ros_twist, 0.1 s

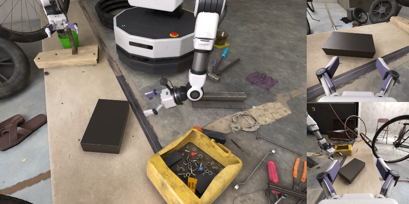R 552 -226 354, 63 78 -7, 78 -62 7, 96. L 603 162 124, 31 -86 -40, -94 -34 0, 96. Camera 1151 399 713, -68 -25 -69, -36 93 2

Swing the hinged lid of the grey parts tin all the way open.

right_twist: {linear: {x: 0.000, y: 0.000, z: 0.000}, angular: {x: 0.00, y: 0.00, z: 0.00}}
right_gripper: {position: 0.096}
left_twist: {linear: {x: 0.012, y: -0.028, z: -0.070}, angular: {x: 0.00, y: 0.00, z: 0.00}}
left_gripper: {position: 0.056}
